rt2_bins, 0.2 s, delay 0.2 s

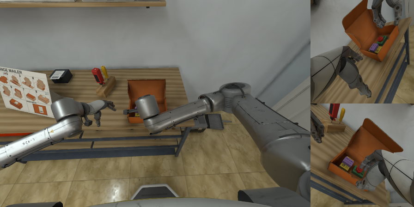R 529 26 963, 6 0 -100, 100 -2 6, 43, tips 14 21 134, 25 81 136, 6 81 135, -11 81 131. L 522 248 942, 6 -4 -100, -86 50 -7, 104, tips 9 10 133, 24 -108 136, 7 -113 136, -11 -113 131. Base. Head -3 50. Camera 132 -2 1506, 64 -3 -77, -5 -100 0

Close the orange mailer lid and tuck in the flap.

0 131 137 163 128 128 128 148 128 128 128 128 128 128 128 128 128 128 128 128 144 128 128 119 120 102 0 128 128 128 128 128 128 128 128 128 128 128 128 128 128 128 128 128
